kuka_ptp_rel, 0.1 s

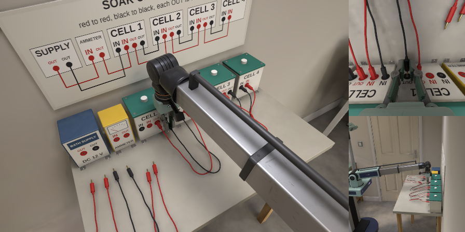R joints -8 96 201 211 0 -96 7, 910 117 72, 0 0 -100, -1 100 0, 12. Torso joints 565. Base. Camera 441 306 629, 64 -29 -72, -47 -88 -6

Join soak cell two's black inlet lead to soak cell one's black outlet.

PTP_REL {A1 0.01, A2 -0.03, A3 1.2, A4 1.2, A5 0.00, A6 0.03, A7 -0.01}
GRIP(0.0)
